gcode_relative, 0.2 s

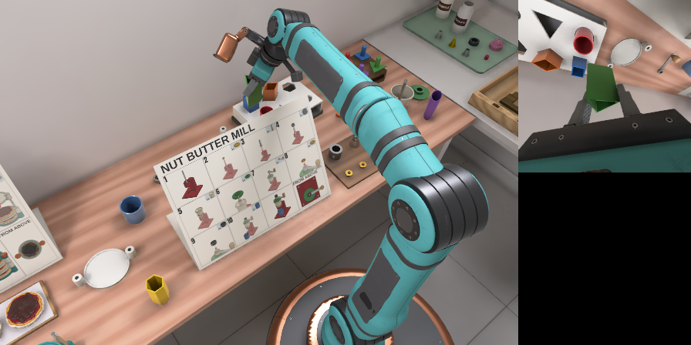R 635 -167 213, 39 19 -90, -43 90 0, 44. Base. Camera -11 463 1006, 42 -43 -80, -72 -70 0

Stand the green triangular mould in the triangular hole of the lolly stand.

G91 G1 X-16.1 Y-44.4 Z-8.8 A-0.1 B-0.1 C-1.5 S40.7
